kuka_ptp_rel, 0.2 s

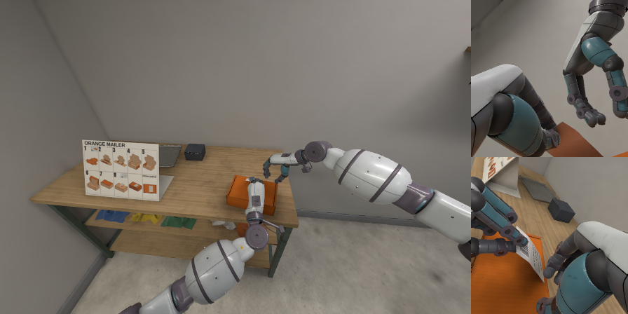R joints 73 48 -67 95 88 -48 -19, 729 -126 983, 2 16 -99, 55 82 15, 31, tips 21 32 153, 30 84 154, 6 84 155. L joints 28 15 -51 105 -80 -59 89, 684 -40 990, 93 6 -36, -36 -10 -93, 0, tips 22 -47 153, 25 -63 155, 9 -56 78. Torso joints 541. Base. Head 5 37. Camera 151 8 1534, 80 7 -60, 9 -100 0

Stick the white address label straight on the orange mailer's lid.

R: PTP_REL {A1 1.34, A2 -2.51, A3 -1.10, A4 -2.16, A5 -0.86, A6 -2.67, A7 -2.20}
R: GRIP(30.7)
L: PTP_REL {A1 -0.62, A2 0.17, A3 -0.30, A4 -0.18, A5 -0.90, A6 -0.23, A7 0.82}
